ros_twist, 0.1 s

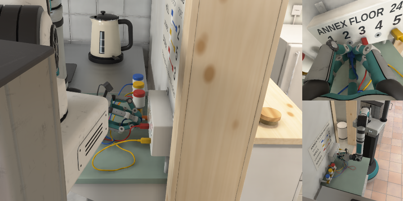R 519 -68 98, 24 -92 -30, -41 19 -89, 8, tips 0 -17 144, 10 -2 144, 4 8 143, -6 8 142, -13 -2 146. Base. Camera -324 -282 625, 87 18 -46, 23 -97 6

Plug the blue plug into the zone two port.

twist: {linear: {x: 0.014, y: -0.029, z: 0.000}, angular: {x: 0.00, y: 0.00, z: 0.00}}
gripper: {position: 0.019}
thumb: {thumb_x: 0.000, thumb_y: 0.000, thumb_z: 0.000}
index: {index_x: 0.000, index_y: 0.000, index_z: 0.000}
middle: {middle_x: 0.000, middle_y: 0.000, middle_z: 0.000}
ring: {ring_x: 0.000, ring_y: 0.000, ring_z: 0.000}
little: {little_x: 0.000, little_y: 0.000, little_z: 0.000}
cmd_vel: {linear: {x: 0.000, y: 0.000}, angular: {z: 0.00}}
